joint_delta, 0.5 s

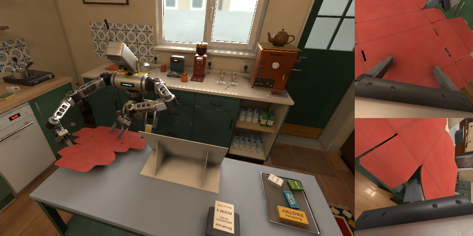R joints 77 25 -81 44 -53 57 -156, 655 -108 53, 27 74 -62, 26 57 78, 0. L joints 91 40 -111 129 -157 58 -105, 444 46 50, 67 -38 -64, -58 -81 -13, 106. Torso joints 340. Base. Camera 1271 668 800, -82 -18 -54, -23 97 3

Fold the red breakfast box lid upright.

R483478520467520503476500 L458427564435557618678501 T505 B500500500
